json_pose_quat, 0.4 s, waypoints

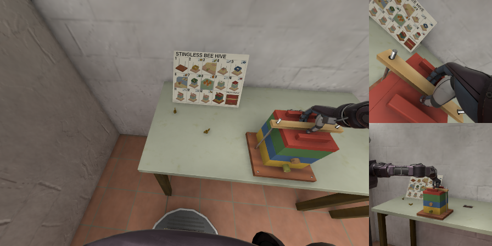R 466 -413 229, 0 0 -100, 100 -3 0, 35, tips 13 15 105, 20 63 106, 5 62 106, -8 35 49, -18 34 44. Base. Camera 124 3 645, 60 5 -80, 8 -100 0
{"arm": {"position": [0.466, -0.413, 0.229], "rotation": [0.002, -0.718, -0.696, 0.001], "gripper": 0.035, "thumb": [0.013, 0.015, 0.105], "index": [0.020, 0.063, 0.106], "middle": [0.005, 0.062, 0.106], "ring": [-0.008, 0.035, 0.049], "little": [-0.018, 0.034, 0.044]}, "base": [0.000, 0.000, 0.000]}

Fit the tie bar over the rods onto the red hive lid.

{"arm": {"position": [0.467, -0.413, 0.238], "gripper": 0.036, "index": [0.020, 0.063, 0.105], "middle": [0.005, 0.065, 0.105], "ring": [-0.008, 0.034, 0.054], "little": [-0.018, 0.033, 0.049]}}
